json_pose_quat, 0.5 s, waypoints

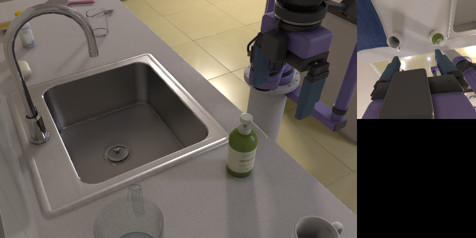R 311 329 497, 0 0 -100, 0 -100 0, 94. Camera 682 658 845, -36 -67 -65, -87 49 -1
{"arm": {"position": [0.311, 0.329, 0.497], "rotation": [0.000, -1.000, 0.000, 0.000], "gripper": 0.094}}

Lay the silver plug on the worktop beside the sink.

{"arm": {"position": [0.317, 0.310, 0.482], "rotation": [-0.004, -1.000, 0.029, -0.003], "gripper": 0.091}}
